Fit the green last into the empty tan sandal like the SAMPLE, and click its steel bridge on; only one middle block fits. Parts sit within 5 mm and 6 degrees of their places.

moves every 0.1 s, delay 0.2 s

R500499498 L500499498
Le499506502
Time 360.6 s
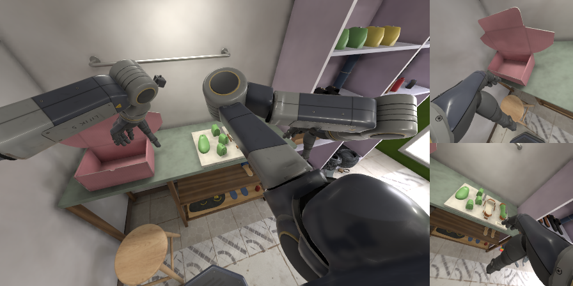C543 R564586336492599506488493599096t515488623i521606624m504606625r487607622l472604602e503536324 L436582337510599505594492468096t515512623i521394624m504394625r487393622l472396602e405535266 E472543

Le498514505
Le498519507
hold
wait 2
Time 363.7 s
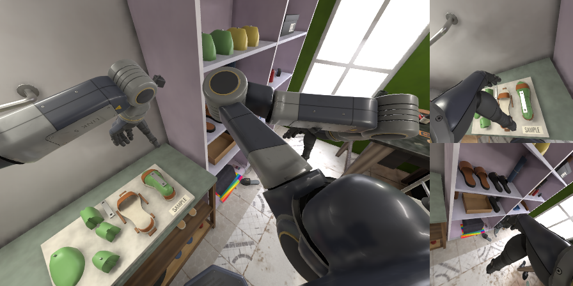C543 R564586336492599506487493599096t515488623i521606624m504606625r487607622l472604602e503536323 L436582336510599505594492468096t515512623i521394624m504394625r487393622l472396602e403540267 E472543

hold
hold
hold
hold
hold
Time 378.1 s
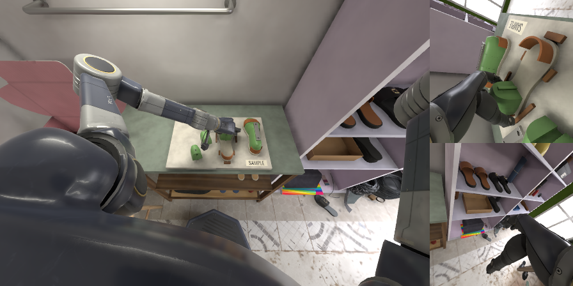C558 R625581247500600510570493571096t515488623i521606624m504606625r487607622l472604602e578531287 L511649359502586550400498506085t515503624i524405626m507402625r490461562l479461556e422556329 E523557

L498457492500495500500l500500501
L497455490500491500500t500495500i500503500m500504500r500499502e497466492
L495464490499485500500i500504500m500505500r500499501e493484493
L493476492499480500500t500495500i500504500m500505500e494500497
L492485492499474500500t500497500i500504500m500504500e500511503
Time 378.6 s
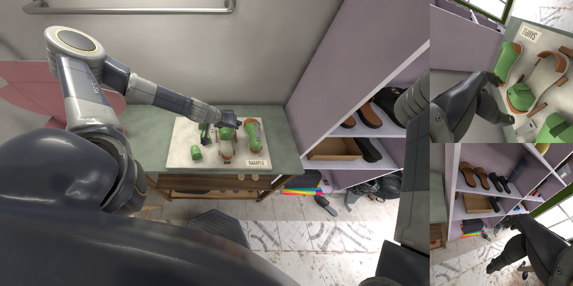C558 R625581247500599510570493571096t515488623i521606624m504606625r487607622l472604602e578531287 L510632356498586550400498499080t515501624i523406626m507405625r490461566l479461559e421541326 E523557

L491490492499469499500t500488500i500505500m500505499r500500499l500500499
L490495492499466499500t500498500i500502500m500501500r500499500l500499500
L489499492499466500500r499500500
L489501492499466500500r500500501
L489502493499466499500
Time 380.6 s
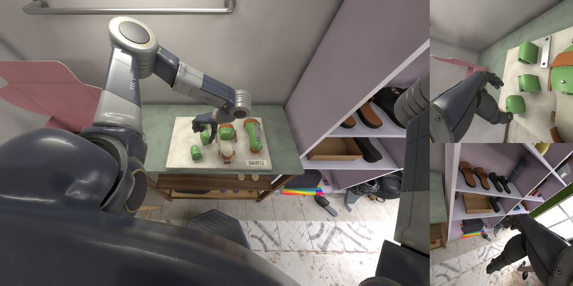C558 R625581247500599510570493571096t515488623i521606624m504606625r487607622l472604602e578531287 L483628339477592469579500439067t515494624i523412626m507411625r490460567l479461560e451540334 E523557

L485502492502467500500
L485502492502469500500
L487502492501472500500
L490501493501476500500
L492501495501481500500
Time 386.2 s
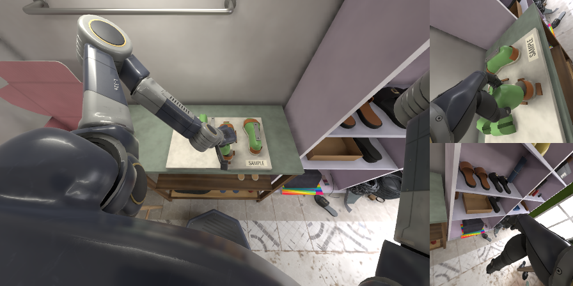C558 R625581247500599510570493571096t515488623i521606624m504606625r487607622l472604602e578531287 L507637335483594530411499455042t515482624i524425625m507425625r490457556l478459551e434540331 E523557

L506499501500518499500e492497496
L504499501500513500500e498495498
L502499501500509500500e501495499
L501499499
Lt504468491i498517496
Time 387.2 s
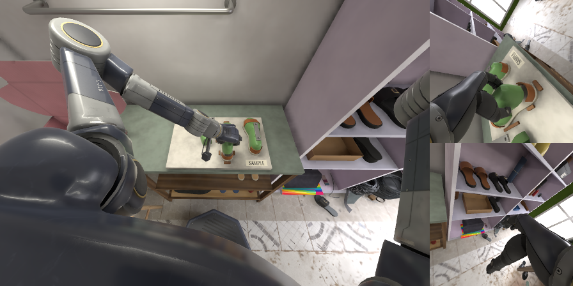C558 R625581247500599510570493571096t515488623i521606624m504606625r487607622l472604602e578531287 L511637336499594534400499498042t516482624i524425625m507426625r490457556l478459551e425540328 E523557

hold
L500500499500500500500
hold
hold
L499508498e494518501
L499517497500500499500e490531502
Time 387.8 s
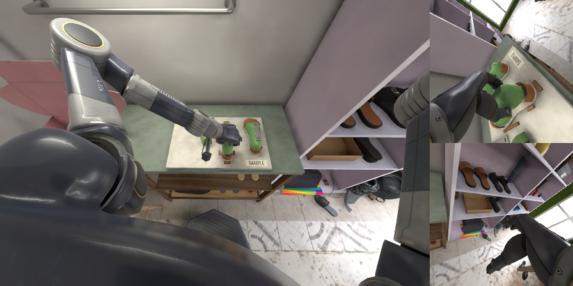C558 R625581247500600510570493571096t515488623i521606624m504606625r487607622l472604602e578531287 L511637336499594534400499499042t516482624i524425625m507426625r490457556l478459551e425540328 E523557

L499518498e489534500
L499514498e488529498
L500508495t502468490e492520498
L500503493e498511499
Le501504500
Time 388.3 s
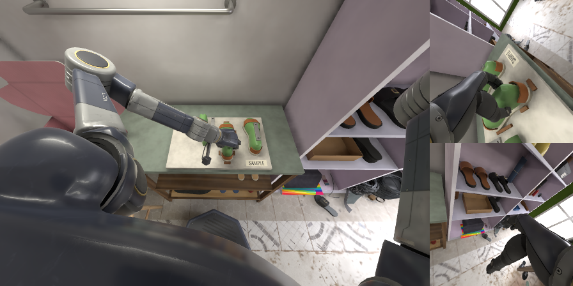C558 R625581247500600510570493571096t515488623i521606624m504606625r487607622l472604602e578531287 L511645335500594534400500498042t516482624i524425625m507426625r490457556l478459551e420554328 E523557

hold
hold
hold
L499500499t501483497i499509499m500508498
L499501499t500500501i500501500m500501500
Lt500501500i500499500m500499500
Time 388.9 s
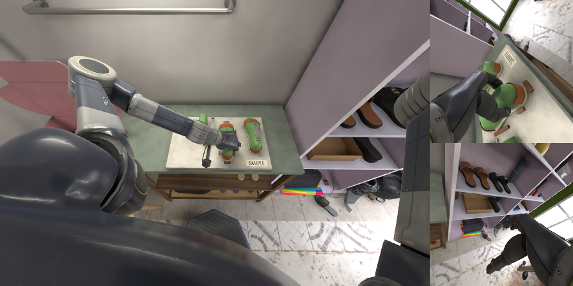C558 R625581247500600510570493571096t515488623i521606624m504606625r487607622l472604602e578531287 L511646334500594534400500498042t515482624i524425625m507425625r490457556l478459551e419557327 E523557

Lt500502500i500497500m500497500
Lt500503499i500496500m500496500
Lt500508500i500493500m500493500r500501502l500501501
Lt500508500i500493500m500492500r500503503l501503503
Lt500505500i500496500m500495500r500501505l501502505
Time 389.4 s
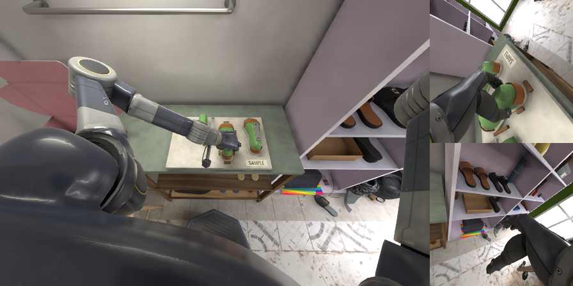C558 R625581247500599510570493571096t515488623i521606624m504606625r487607622l472604602e578531288 L511646334500594534400500498049t515485624i524421626m507422626r490457556l478459551e419557327 E523557

Lt500501500r500501504
hold
Lr500500502l500500502
Lr500500502e496507498
Lr500500502l500500502e492512496
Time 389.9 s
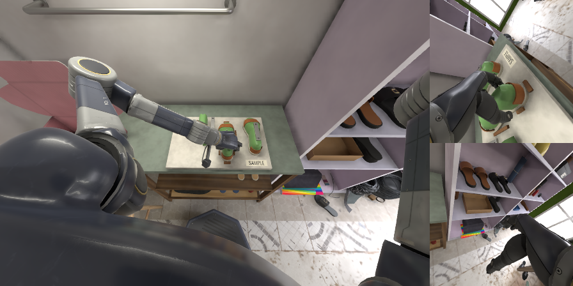C558 R625581247500599510570493571096t515488623i521606624m504606625r487607622l472604602e578531288 L511646334500594534400500499062t515492624i524415626m507415626r490459561l479461556e419557327 E523557

L500493498r500500502
Re499501501 L500478496r500500502l501500502e497484499
L497465496501499500500r500500502
L492457498502497500500l500500501
L483461502503493500500t500503500i500497500m500497500r500501501
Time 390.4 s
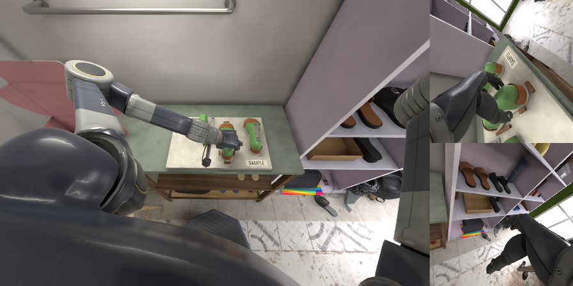C558 R625581247500600510570493571096t515488623i521606624m504606625r487607622l472604602e578531287 L511642333500594534400500499062t515492624i524415626m507415626r490459564l479461559e417557326 E523557

L470477510506487501500
L463493516508483501500
L463504517508483501500
L469509515507486502500
L477509511505489502500
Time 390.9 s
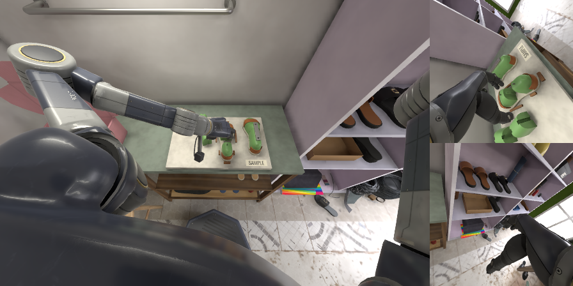C558 R625581247499599510570493571096t515488623i521606624m504606625r487607622l472604602e578531288 L499627337492591541402500481067t515494624i524412626m507412626r490460566l478461560e406547318 E523557

L485506507503493502500
L493502503502497501500
hold
hold
L500511503
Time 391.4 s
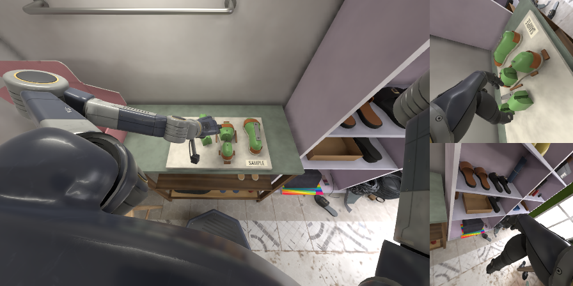C558 R625581247500600510570493571096t515488623i521606624m504606625r487607622l472604602e578531288 L487630343482587546407500464067t515495624i524412626m507412626r490460566l478461560e399556311 E523557

L499523508e499526498
L497527510e493550484
L496527510e489564471
L496524508e494558469
L497520506501500500500t500496500i500503500m499504500e499543475
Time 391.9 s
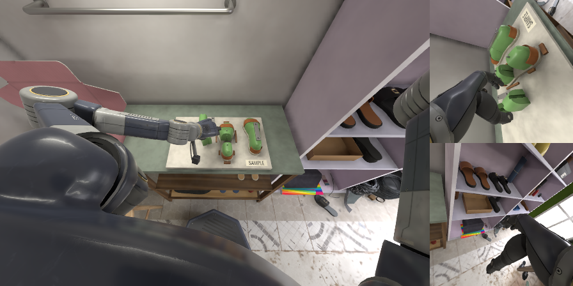C558 R625581247500600510570493571096t515488623i521606624m504606625r487607622l472604602e578531288 L487638346482587546407500464067t515495624i524412626m507412626r490460566l478461560e397568309 E523557

L498515505t500495500i500504500m499505500e502530482
L499511504t500495500i500504500m500505500e502521487
L499506502t500495500i500504500m500505500e502511493
Lt500496500i500504500m500505500
Lt500496500i500505500m500506500
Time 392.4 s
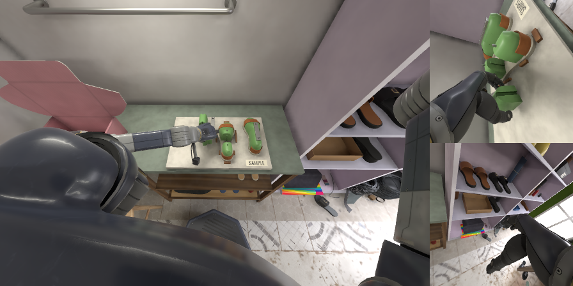C558 R625581247500599510570493571096t515488623i521606624m504606625r487607622l472604602e578531288 L486649350482586547407500464059t515490624i524416626m506417626r490460566l478461560e397590296 E523557

Lt500496500i500505500m500506500
Lt500496500i500505500m500506500
Lt500496500i500506500m500506500
Lt500501500i500506500m500500499
Lt500500499i500501500m500502499
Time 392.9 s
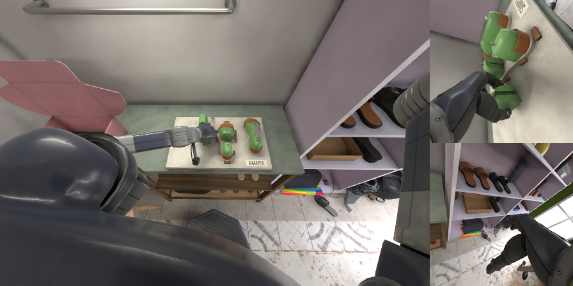C558 R625581247500600510570493571096t515488623i521606624m504606625r487607622l472604602e578531288 L485649350482586547407500464045t515484624i524424626m506425626r490460566l478461560e397590295 E523557

Lt501487498i499505499m500507498r500500499l501500499
Lt502474495i499510498m500512497r500500497l501500497
L500497499t502466492i498515496m500515495
L500485499t502468492m499515495r500500497l501500497e499482512
L501472499t502468491i498516496m499517494r500500497l501499497e498461524
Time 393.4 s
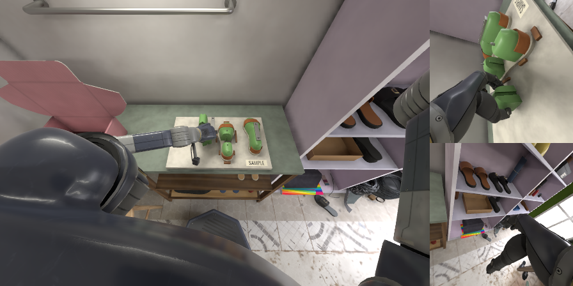C558 R625581247500600510570493571096t515488623i521606624m504606625r487607622l472604602e578531288 L485649350482586547407500463041t515483624i524427626m506427625r490460564l479461558e397590295 E523557

L503461498500501500500r500500497e501444531
L507456497500502500500r500500497l500500498e504441529
L515458495500506500500i499516496r500500497l500500498e510442526
Re499501501 L523464492500510500500e517446524
L532477489500514500500e523460524
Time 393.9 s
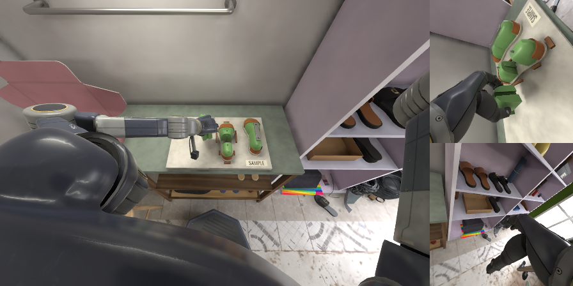C558 R625581247500600510570493571096t515488623i521606624m504606625r487607622l472604602e578531288 L487634350482586547406500465040t515483624i523427625m506428625r491460560l479460554e396569306 E523557

L538489487500516500500r499499499l500499499e532469526
L537498488500516500500e533478524
L531502490500513500500e525492518
L520507493500509500500r500499499l500499499
L510510496500505500500
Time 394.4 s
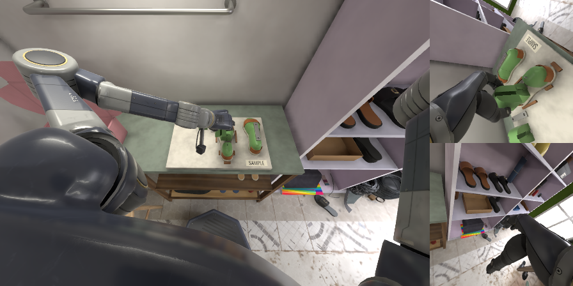C558 R625581247500600510570493571096t515488623i521606624m504606625r487607622l472604602e578532288 L505623345495586550401499490040t515483624i524427625m506428625r490460558l479460552e409548320 E523557

L503507497
Lr500499499
L499499500500500499500
hold
hold
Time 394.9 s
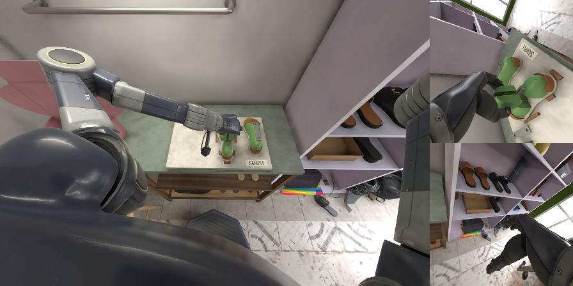C558 R625581247500600510570493571096t515488623i521606624m504606625r487607622l472604602e578531287 L511627343499587550400499499040t515483624i524427625m506428625r490459557l478459551e414550324 E523557

L500506498501501500500
L501513498502502500500
L500514499
L500511499
L500509499
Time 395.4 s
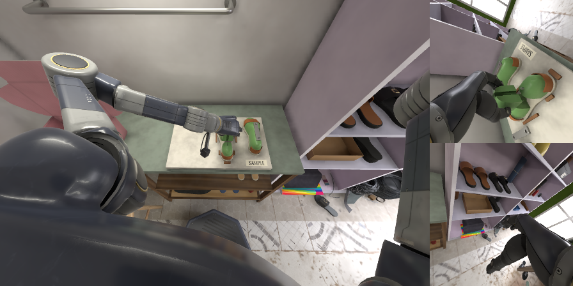C558 R625581247500599510570493571096t515488623i521606624m504606625r487607622l472604602e578531288 L511629344500586551400500500040t515483624i524427625m506428625r490458556l478459551e413554324 E523557

L500509498
L500512498
L499516499
L499517499
L500517499
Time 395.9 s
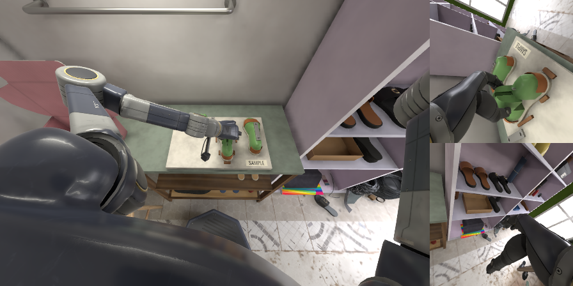C558 R625581247500600510570493571096t515488623i521606624m504606625r487607622l472604602e578531288 L511636343500586551400500501040t515483624i524427625m506428625r490458556l478459551e413561324 E523557

L500516499
L499514499
L499508499
L500502499
hold
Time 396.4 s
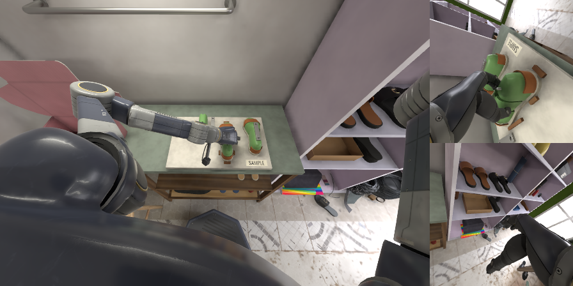C558 R625581247500600510570493571096t515488623i521606624m504606625r487607622l472604602e578531288 L511645343500586551400500501040t515483624i524427625m506428625r490458556l478459551e413570322 E523557

hold
L499500499t501483497i499508499m500509498r500499500
Lt499500500i500501500m500501500r500500499
Lt500501500i500499500m500499500r500501500
L500501499t500502500i500497500m500497500r500501500
Lt501503500i500496500m500496500
Lt501506500i500492500m500492500r500500502l500501501
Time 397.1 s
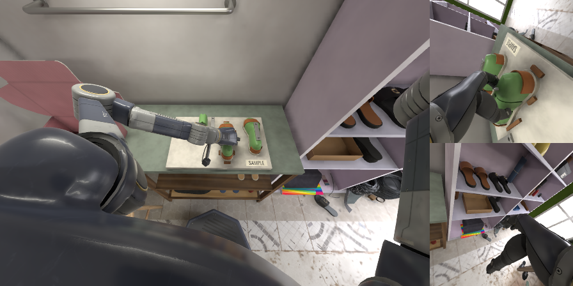C558 R625581247500599510570493571096t515488623i521606624m504606625r487607622l472604602e578531288 L511646343500586551400500501045t515485625i524425626m506426626r490459556l478459551e413571322 E523557

Lt500508500i500491500m500490500r500501503l501503503
Lt500505500m500493500r500501507l500502505
Lt500501500l500501504
hold
L499490498r500500502l501500502
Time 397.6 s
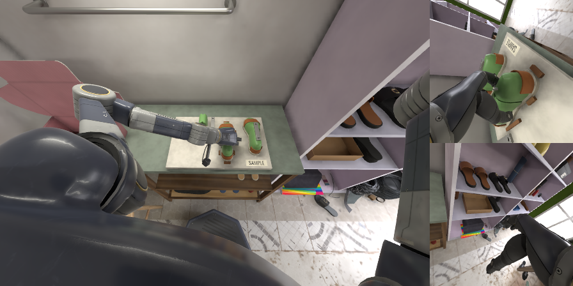C558 R625581247500600510570493571096t515488623i521606624m504606625r487607622l472604602e578531288 L511647343500586551400500501063t515493625i524415626m506415626r490460561l478461555e413571322 E523557

L499474496r500500502
L499463495500497500500r500500502l500500502
L498458495498491500500l500500502
Re499500501 L496463498495485500500t500503500i500497500m500497500e502479502
L494474502494481499500e503491503
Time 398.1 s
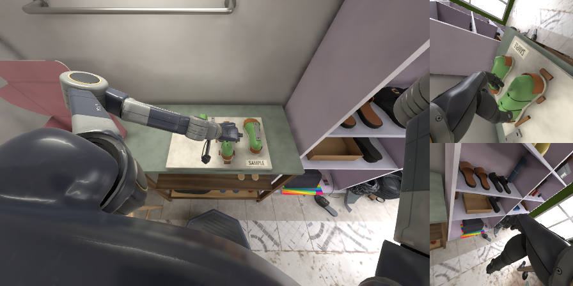C558 R625581247500600510570493571096t515488623i521606624m504606625r487607622l472604602e578531288 L511635342499586551400500497062t515492625i524415626m506415626r490460565l479461558e413563323 E523557

L493484506493476498500e505500504
L491490509492471497500e508509504
L490494511491468496500
L490498512491468495500
L489501511492468494500
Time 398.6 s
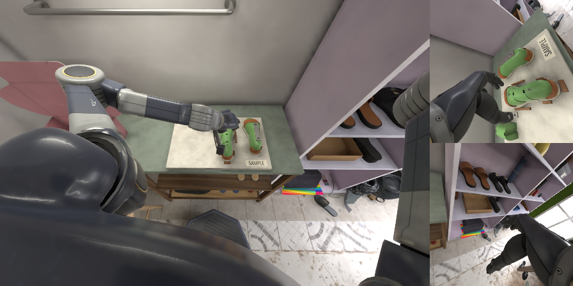C558 R625582247500600510570493571096t515488623i521606624m504606625r487607622l472604602e578532288 L506625344483593534411501454067t515495625i524412626m506412626r490460566l479461559e415560325 E523557

L488501511493467494500
L488502512494468493500
L488502512495468492500e504519500
L487502511497468491500e504519499
L488502510498468491500e505518499
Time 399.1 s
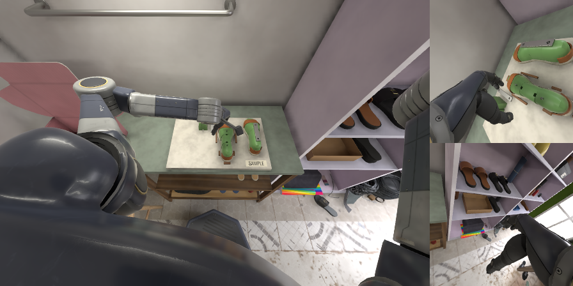C558 R625582247500599510570493571096t515488623i521606624m504606625r487607622l472604602e578532288 L500626350483598509455500411068t515495625i524412626m506412626r490460566l479461559e418568326 E523557

L487502511499467490500e505516498
L487502510500467490500e503518497
L487502510501468490500e504510499
L488503509502468490500e505492505
L488503509503468491500e507480509
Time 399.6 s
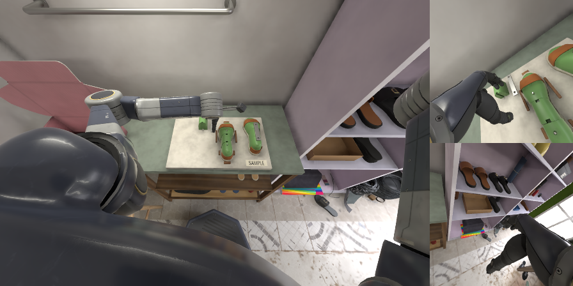C558 R625581247500599510570493571096t515488623i521606624m504606625r487607622l472604602e578531288 L494627356500600500516500401068t515495625i524412626m506412626r490460566l479461559e419577324 E523557

L488502508505468492500e509477510
L488502508506467492500e511477510
L488502508507467492500e513480509
L488502508508468493500e517480509
L489502508508468494500e518487508
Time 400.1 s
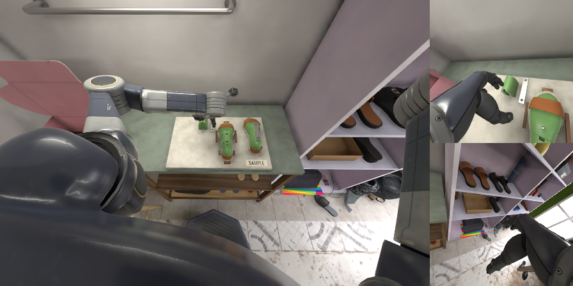C558 R625581247500600510570493571096t515488623i521606624m504606625r487607622l472604602e578531288 L487628361513598513570500429068t515495625i524412626m506412626r490460566l479461559e423568328 E523557

L490502508508469495500e520487508
Re498501501 L491503507508471497500e523483508
L492502506508475498500e523485508
L494501504507479499500e520488505
L495501503505484499500e514491503
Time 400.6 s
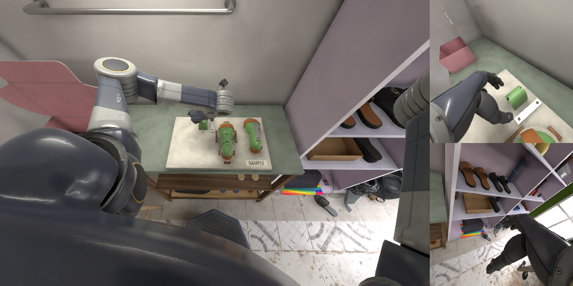C558 R625581247500600510570493571096t515488623i521606624m504606625r487607622l472604602e578531287 L482630367507593535598500479068t515495625i524412626m506412626r490460566l479461559e432560333 E523557

Re498500501 L497500502503489499500e511494502
L498499501501494500500
L499499500501498500500
hold
hold
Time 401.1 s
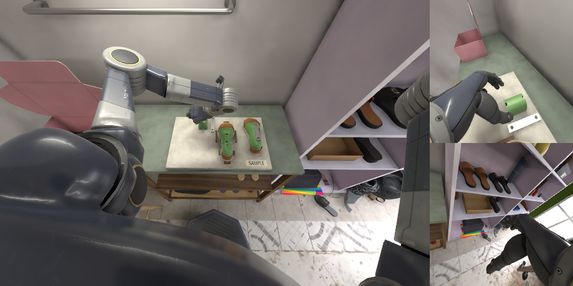C558 R625581247500599510570493571096t515488623i521606624m504606625r487607622l472604602e578531287 L479630369499591542600500501068t515495625i524412626m506412626r490460566l479461559e439555335 E523557

L500511503
L500523507
L500528509
L500527509499501500500
L500524507
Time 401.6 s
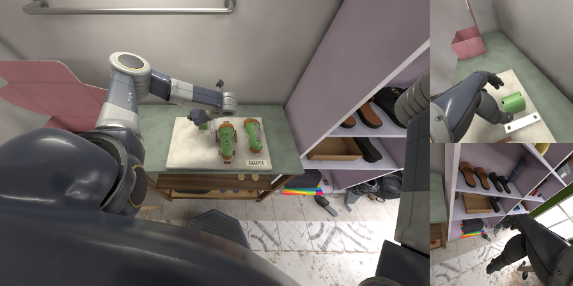C558 R625581247500599510570493571096t515488623i521606624m504606625r487607622l472604602e578531287 L480637371500591543600500501068t515495625i524412626m506412626r490460566l479461559e440558335 E523557

L499520506t500496500i500503500m500504500
L499515504t500495500i500504500m500505500
L500511503i500504500m500505500
L500506501t500496500i500504500m500505500
Lt500496500i500504500m500505500
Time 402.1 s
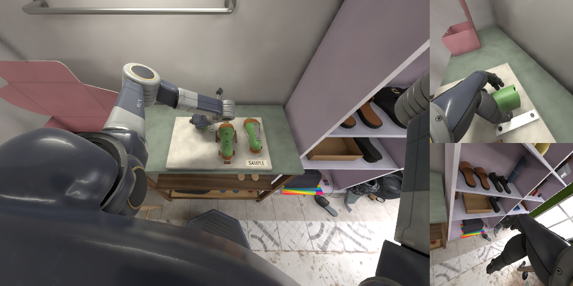C558 R625581247500600510570493571096t515488623i521606624m504606625r487607622l472604602e578531287 L479648375500591542600500501060t515491625i524415626m506416626r490460566l479461559e444565335 E523557

Lt500496500i500505500m500505500
Lt500496500i500505500m500506500
Lt500496500i500505500m500506500
Lt500496500i500506500m500506500
Lt500501500i500506500m500500499
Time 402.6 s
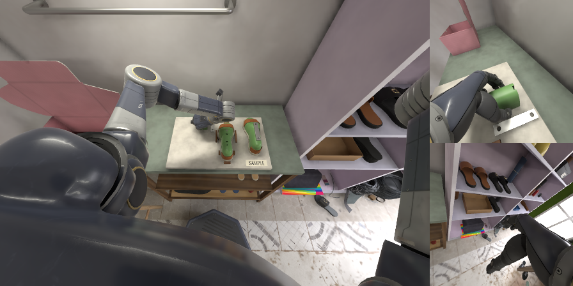C558 R625581247500599510570493571096t515488623i521606624m504606625r487607622l472604602e578531287 L479649375500591542600500501047t515485625i524422626m506424626r490460566l479461559e444566335 E523557

Li500506500
Lt500493499i500503499m500505499
Lt501479497i499507498m500511498r500499498l500499498
L498499499t502468493i498512497m499515496r500500497l501500497
L492497498t503467491i498515496m499515495l501499497
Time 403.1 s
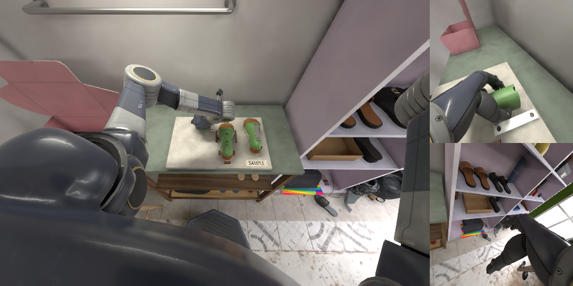C558 R625581247500599510570493571096t515488623i521606624m504606625r487607622l472604602e578531287 L480649375500591542600500501043t515485624i524427626m506427625r490460566l479461559e444566335 E523557

L486495498t503467490i498516496m499517494r500500497l501499498
L483496498r500500497l500500498
L482498498t502468491l500500498
L486501498i499517496r500500497l500500498
L491503498
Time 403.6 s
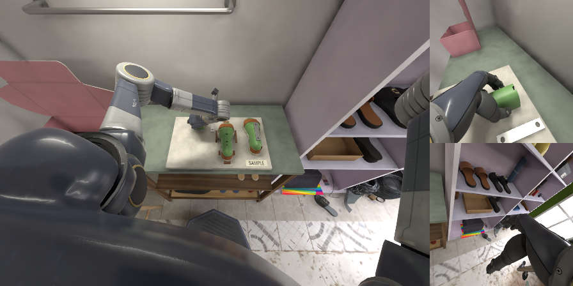C558 R625581247500600510570493571096t515488623i521606624m504606625r487607622l472604602e578531287 L474648375500591542600500500040t515483624i523427625m506427625r491460561l479460555e440564334 E523557

L496502498r500499497l500499498
L499500499
hold
Li498516496r499499499l500499499
Lt502475494i499512497m500513496
L500500499t500491499i500504499m500505499r500500499
Lt500501500i500499500m500499500r501501501l500501501
Lt500502500i500498500m500498500
